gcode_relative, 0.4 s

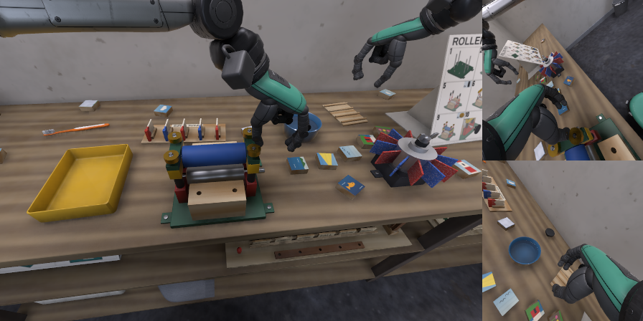R 620 -395 191, 0 1 -100, 91 42 1, 38, tips 15 21 124, 24 73 126, 6 73 125, -10 40 66, -21 39 60. L 437 -116 152, 0 1 -100, -1 100 1, 43, tips 6 -17 123, 23 -75 126, 7 -74 125, -10 -40 66, -22 -39 59. Base. Head -7 36. Camera 163 -11 394, 69 -10 -71, -12 -99 2

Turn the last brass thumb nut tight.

T1 G91 G1 X0.0 Y0.0 Z0.0 A0.0 B0.0 C0.0 S37.9
T2 G91 G1 X-13.9 Y24.4 Z-0.1 A0.0 B0.0 C0.0 S37.0
T2 M100 (thumb) 6.4 -1.6 0.6
